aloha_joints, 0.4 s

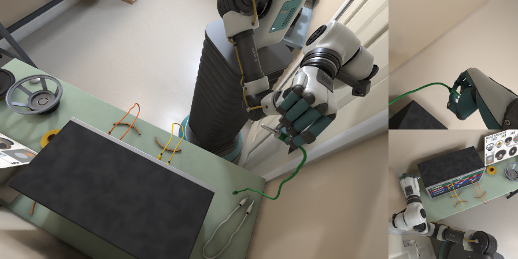R joints 47 -1 118 -59 -90 -2, 443 -392 1344, 23 -69 -69, 53 -50 68, 1, tips 18 35 106, 18 57 108, 7 45 63, -10 43 56, -22 42 51. Torso joints 427. Base. Camera 472 -624 1632, -35 31 -88, 47 88 12
[0.817, -0.014, 2.066, -1.033, -1.566, -0.032, 0.01, 0.018, 0.035, 0.106, 0.018, 0.057, 0.108, 0.007, 0.045, 0.063, -0.010, 0.043, 0.056, -0.022, 0.042, 0.051, 0.427, 0.000, 0.000, 0.000]

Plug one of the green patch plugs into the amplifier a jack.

[0.817, -0.014, 2.066, -1.033, -1.565, -0.031, 0.00, 0.020, 0.056, 0.094, 0.024, 0.034, 0.088, 0.007, 0.045, 0.063, -0.010, 0.043, 0.056, -0.022, 0.042, 0.050, 0.427, 0.000, 0.000, 0.000]
